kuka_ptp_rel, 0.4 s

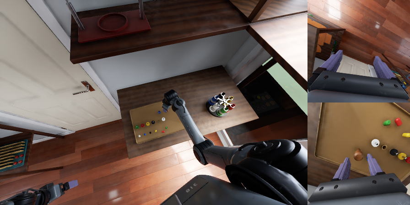R joints 2 0 10 88 -12 -90 -19, 440 -297 99, 0 0 -100, -36 93 0, 52. L joints 11 85 -35 119 -71 -16 119, 301 438 252, 0 0 -100, 0 100 0, 94. Torso joints 773. Base. Head -31 66. Camera 211 -31 944, 35 -22 -91, -52 -85 0

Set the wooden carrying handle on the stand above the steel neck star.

R: PTP_REL {A1 -0.02, A2 0.14, A3 -0.04, A4 -0.66, A5 0.02, A6 0.67, A7 0.01}
